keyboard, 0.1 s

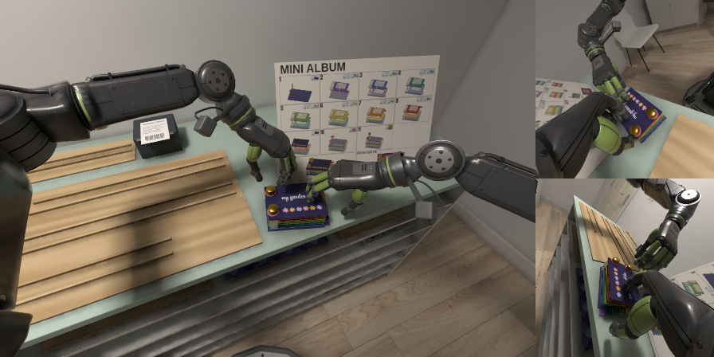R 138 418 329, -25 96 10, -92 -27 27, 67, tips 15 6 124, 23 88 125, 6 88 125, -10 40 66, -21 39 59. L 5 369 362, 0 100 -6, -98 1 17, 32, tips 15 -24 124, 21 -70 126, 4 -72 125, -12 -72 122, -27 -74 109. Base. Head 6 46. Camera 1268, 0 72 70, 100 0 0

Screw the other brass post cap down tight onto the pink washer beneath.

R> x15 L> f4 s1 i1
